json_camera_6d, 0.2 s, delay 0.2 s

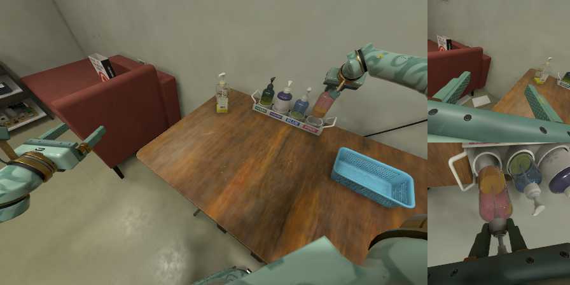R 510 -228 667, 29 9 95, -90 -32 31, 29. L -366 -35 431, 8 -64 76, 100 8 -4, 100. Base. Head -20 48. Camera 557, 0 -67 -74
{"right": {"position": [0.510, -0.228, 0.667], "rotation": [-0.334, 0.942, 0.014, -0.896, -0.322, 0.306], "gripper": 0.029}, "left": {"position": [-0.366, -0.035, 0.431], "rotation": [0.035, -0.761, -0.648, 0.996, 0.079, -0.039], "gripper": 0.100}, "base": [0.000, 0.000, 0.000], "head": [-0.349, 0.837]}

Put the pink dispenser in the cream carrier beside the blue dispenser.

{"right": {"position": [0.510, -0.215, 0.679], "rotation": [-0.333, 0.943, 0.013, -0.897, -0.321, 0.305], "gripper": 0.023}, "left": {"position": [-0.366, -0.035, 0.430], "rotation": [0.035, -0.760, -0.649, 0.996, 0.079, -0.039], "gripper": 0.100}, "base": [0.000, 0.000, 0.001], "head": [-0.347, 0.837]}
